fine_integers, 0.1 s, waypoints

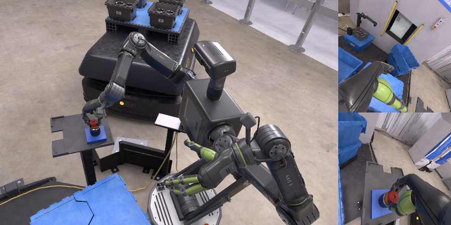R 520 -139 1020, 0 0 -100, 85 -53 0, 29, tips 14 23 125, 24 66 125, 6 68 126, -10 43 56, -22 41 51. L 337 379 1340, 57 -70 -43, -65 -70 28, 96, tips 15 12 123, 21 -106 124, 4 -106 125, -13 -107 122, -28 -104 102. Base. Camera 527 706 1840, -30 -68 -67, -94 32 10
51962,-13857,101995,27458,15224,-27,2889,1390,2326,12463,2400,6591,12548,569,6841,12551,-1037,4273,5595,-2178,4143,5082,33664,37945,134003,21475,-6327,11686,9600,1502,1198,12309,2112,-10564,12424,398,-10618,12530,-1256,-10690,12154,-2815,-10436,10223,0,0,0

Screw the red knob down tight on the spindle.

51962,-13857,101995,27494,15196,-16,4712,1454,1508,12462,2407,7693,12531,568,7802,12548,-1037,4223,5945,-2178,4093,5332,33721,37914,133982,21483,-6335,11689,9600,1501,1195,12310,2112,-10562,12425,398,-10616,12531,-1257,-10692,12153,-2815,-10435,10223,87,12,1
